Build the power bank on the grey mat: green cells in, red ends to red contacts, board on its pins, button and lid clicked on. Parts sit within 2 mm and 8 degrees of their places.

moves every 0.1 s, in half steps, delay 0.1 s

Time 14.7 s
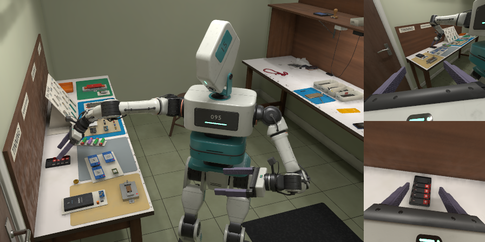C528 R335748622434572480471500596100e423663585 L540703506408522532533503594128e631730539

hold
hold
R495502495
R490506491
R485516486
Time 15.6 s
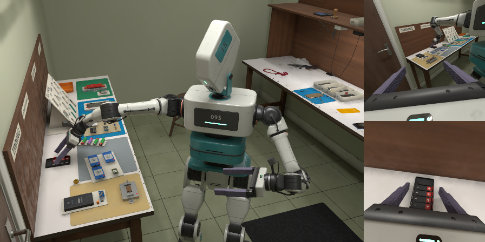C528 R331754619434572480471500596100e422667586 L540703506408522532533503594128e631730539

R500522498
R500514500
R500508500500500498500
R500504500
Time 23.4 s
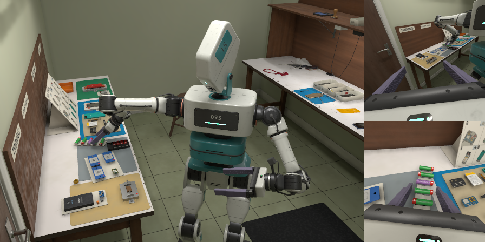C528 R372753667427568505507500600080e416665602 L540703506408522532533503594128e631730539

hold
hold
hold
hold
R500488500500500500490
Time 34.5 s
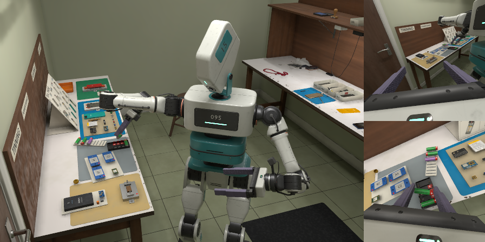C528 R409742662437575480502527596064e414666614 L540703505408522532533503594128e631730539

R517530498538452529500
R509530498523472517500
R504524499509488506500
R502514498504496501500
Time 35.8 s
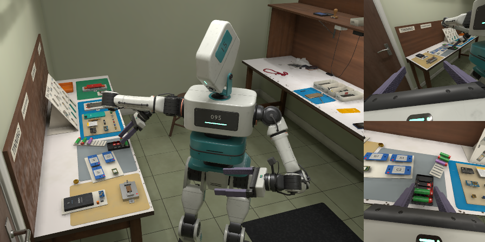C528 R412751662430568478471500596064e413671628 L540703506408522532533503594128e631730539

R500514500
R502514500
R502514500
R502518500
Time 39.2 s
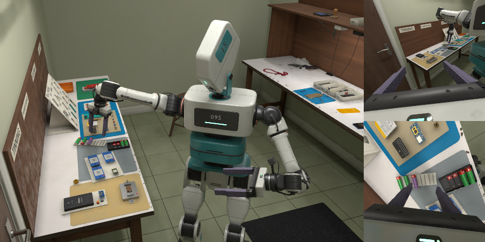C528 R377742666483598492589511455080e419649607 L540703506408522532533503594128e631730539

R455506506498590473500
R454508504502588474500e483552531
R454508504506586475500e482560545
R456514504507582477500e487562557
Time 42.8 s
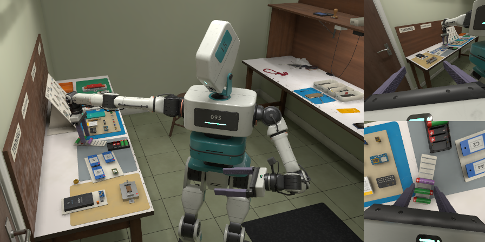C528 R360752667513599498498498400064e413674629 L540703506408522532533503594128e631730539

R530460495493436521500e506442428
R536470494493422523500e514428446
R544480496494414525500e519428461
R546484496500412529500
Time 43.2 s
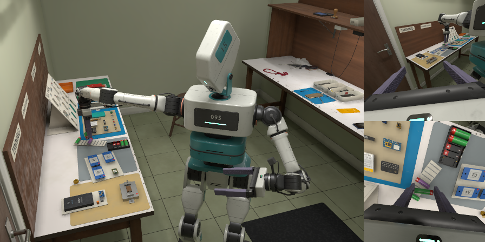C528 R367744666497600494549497413064e415661615 L540703506408522532533503594128e631730539

R543486493504412530500
R543490493508414528500
R542494495509416531500
R540494495513418532500
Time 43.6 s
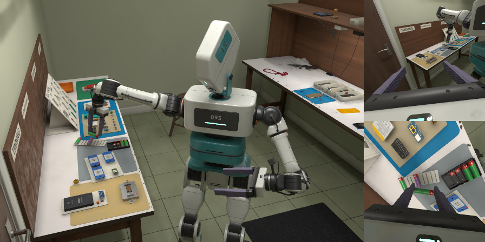C528 R376741665478597490591516461064e419648609 L540703506408522532533503594128e631730539

R540494495519420533500
R541494493523420534500
R541496493525422534500e506486510
R541498493529424535500e499498512
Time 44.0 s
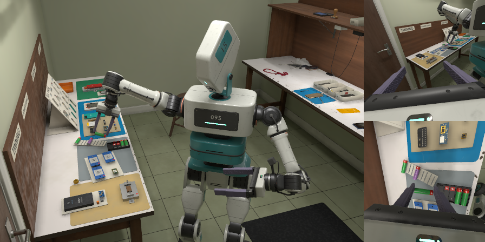C528 R385740663461591486588542522064e423640610 L540703505408522532533503594128e631730539

R540500495533424536500e491512510
R540500495537426537500e487520520
R540502495540428540500e484524527
R541504493544430541500
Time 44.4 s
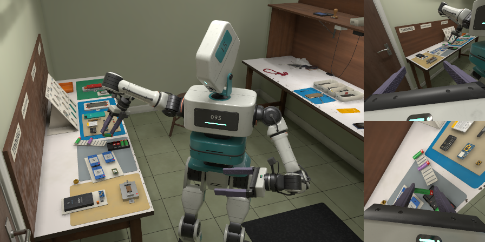C528 R395740662443580482541547578064e421643614 L540703505408522532533503594128e631730539

R543508493548430542500
R545512494552432543500
R540522495550442540500
R532532495543452534500
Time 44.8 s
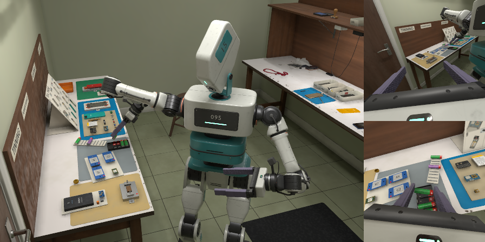C528 R404742661431569479491521597064e417650622 L540703506408522532533503594128e631730539

R521534497530468523500
R509528498514486511500
R502518498
hold
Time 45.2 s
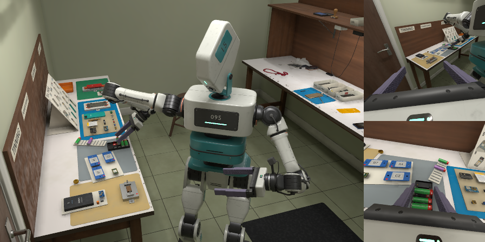C528 R407748660425562477471500596064e415662633 L540703506408522532533503594128e631730539

hold
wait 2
R500504500500498500500
R500508498
R500512498
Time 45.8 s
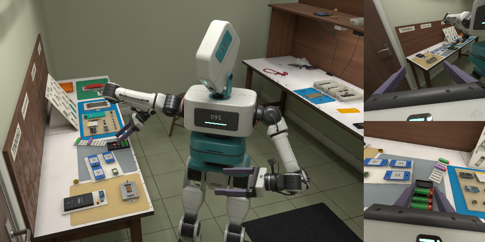C528 R407749660425562477470500596064e415662633 L540703505408522532533503594128e631730539

R502514500
R502514502
R500512500502500500500
R500512500
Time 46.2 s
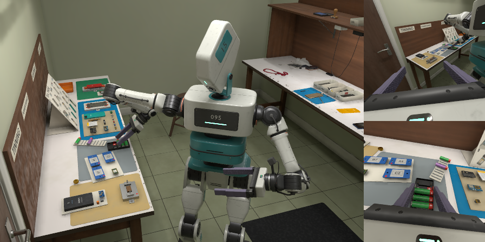C528 R408752660425562476470500595064e415664635 L540703506408522532533503594128e631730539

R502516500500500500500
R502520500
R502522500
R502516500
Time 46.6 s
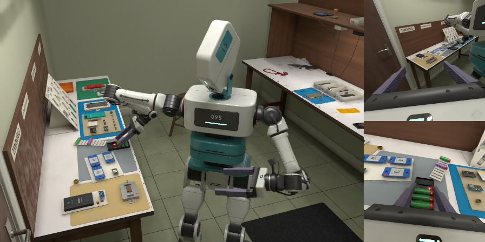C528 R407754660424561477470499595064e415666636 L541703505408522532533503594128e631730539

hold
hold
R502508500
R500502500501500496512
hold
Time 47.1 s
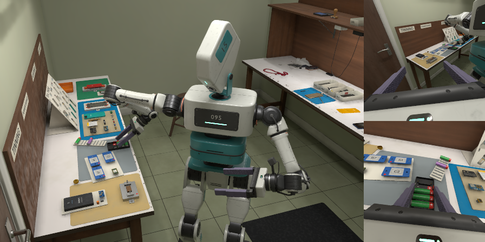C528 R407754660424561476470500595064e415667637 L540703505408522532533503594128e631730539

hold
hold
hold
hold
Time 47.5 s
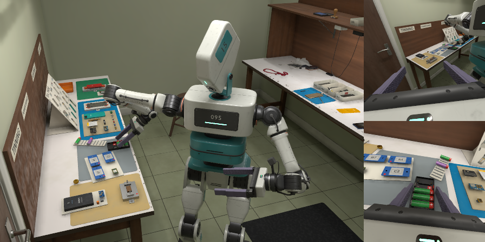C528 R408754660425562476470500595076e415666636 L540703506408522532533503594128e631730539

hold
hold
R498486500
R494472501500502500504
R470460504500506500500
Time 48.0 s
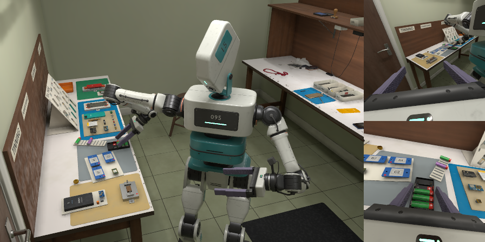C528 R407752660425562477470500595076e415665635 L540703506408522532533503594128e631730539

R443454508500510502500
R420458510500514502500
R403468513501516504500
R395478513501518504500
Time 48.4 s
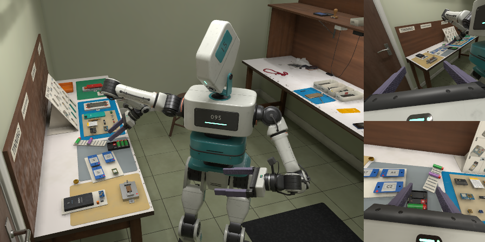C528 R393743662422561483478500598080e416654626 L540703506408522532533503594128e631730539

R394486515499520504500
R394492515499520506500e512470484
R394496515501518506500e508480492
R396502515501518506500e503492497
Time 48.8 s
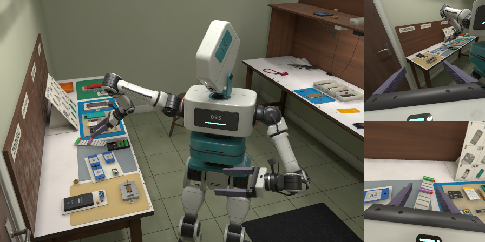C528 R369740665419558494492500600080e419646620 L540703506408522532533503594128e631730539

R398508514501518506500e498504502
R415520512499516504500e494514509
R439528509500512502500e491522514
R468530507
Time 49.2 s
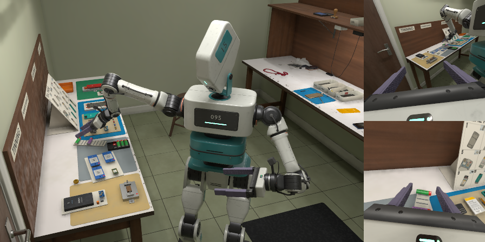C528 R349743668416555504504500600080e419646620 L540703505408522532533503594128e631730539

R489526504502502502500
R500516502
R500504500500500500500
hold
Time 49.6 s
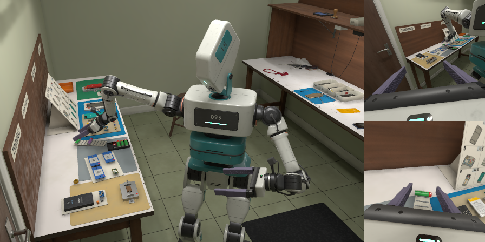C528 R346747669416554505506500600080e417650623 L540703506408522532533503594128e631730539

hold
hold
R496508499
R492516500500502500500
R493522503
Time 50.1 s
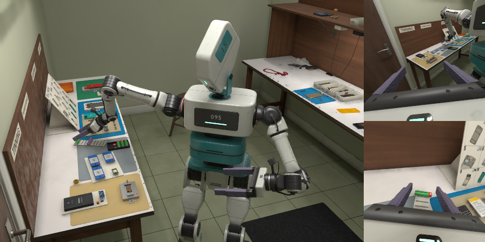C528 R346748669416554505506500600080e417651623 L540703506408522532533503594128e631730539

R498524502
R500518500
R500510500
R500506500
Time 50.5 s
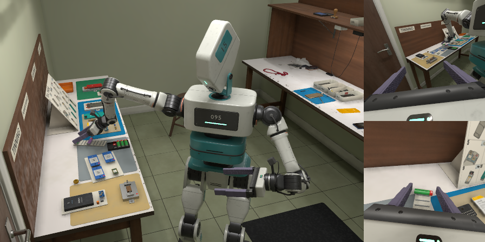C528 R345752669416554506507500600080e416654625 L540703506408522532533503594128e631730539

hold
hold
R500500498500500500473
hold
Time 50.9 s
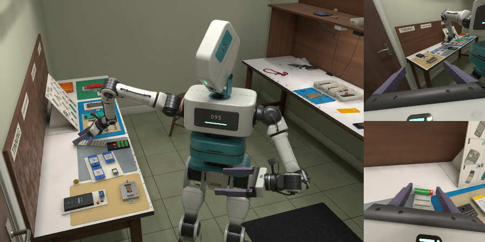C528 R345753669416554506507500600080e416654625 L540703506408522532533503594128e631730539

hold
hold
hold
hold
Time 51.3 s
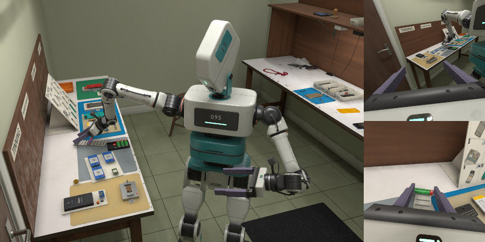C528 R345753669416554506507500600064e416654625 L540703506408522532533503594128e631730539

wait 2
R502488500
R506474499
R526462496500494498500
R549454493500490498500e513464480
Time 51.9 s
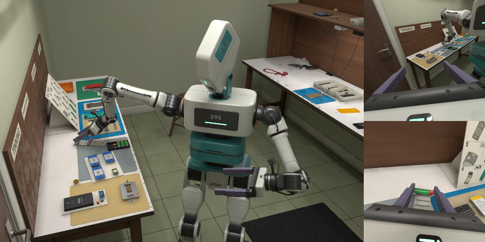C528 R346749668416554505506500600064e417652624 L540703506408522532533503594128e631730539

R573462488501486496500e514466485
R590474484499484494500
R599484481499482494500
R601492482501480496500
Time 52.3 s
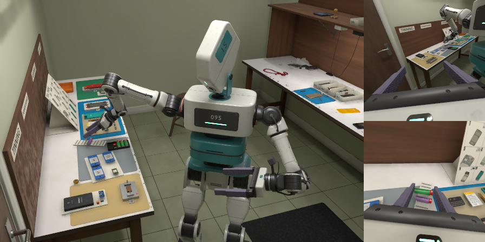C528 R364742666418558497496499600064e419646620 L540703506408522532533503594128e631730539

R601498482501480496500
R602504482499480494500e492518519
R601510482499480494500
R596516483499480496500
